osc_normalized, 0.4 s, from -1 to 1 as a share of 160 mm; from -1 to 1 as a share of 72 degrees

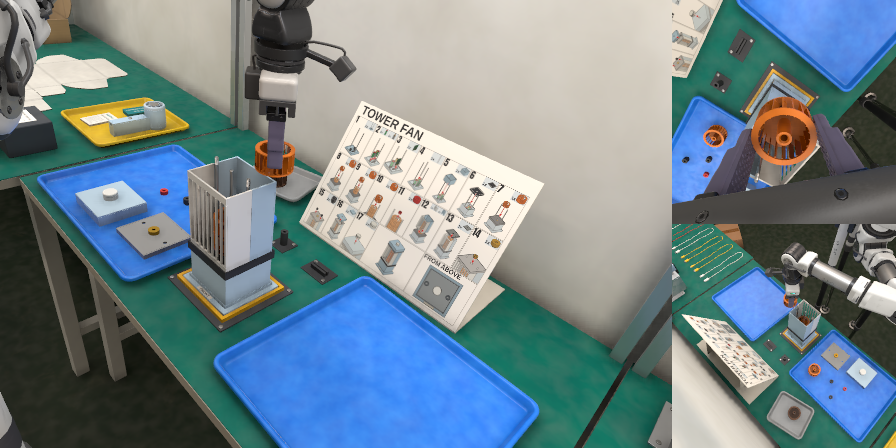R 548 -174 301, 1 0 -100, -81 -58 -1, 56. Base. Camera 36 -550 607, 74 38 -56, 52 -84 13

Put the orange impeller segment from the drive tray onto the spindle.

[-0.059, 0.377, -0.003, 0.000, 0.000, 0.000, 0.04, 0.000, 0.000, 0.000]
